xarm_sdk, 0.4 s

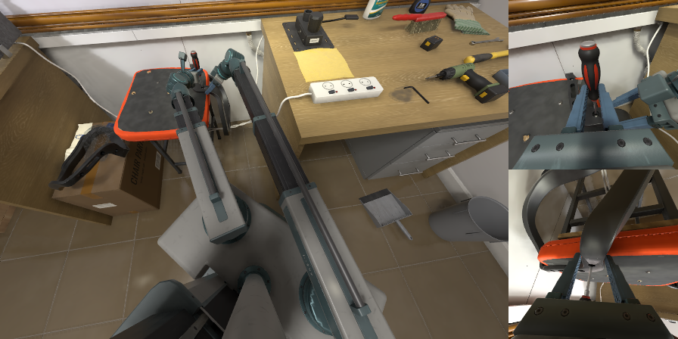R 508 692 592, -20 63 -75, -94 -35 -4, 47. L 495 729 682, 80 48 -37, 51 -86 0, 20. Camera 11 39 1211, 36 27 -89, 59 -81 0
right.set_servo_cartesian([507.7, 692.1, 591.8, -177.0, 41.7, -67.6])
right.set_gripper_position(498)
left.set_servo_cartesian([495.3, 728.6, 681.6, 179.3, -68.4, 31.6])
left.set_gripper_position(212)

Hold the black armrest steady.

right.set_servo_cartesian([508.7, 692.3, 591.6, -177.2, 42.1, -68.8])
right.set_gripper_position(403)
left.set_servo_cartesian([495.8, 728.1, 680.5, 180.1, -68.2, 11.2])
left.set_gripper_position(0)
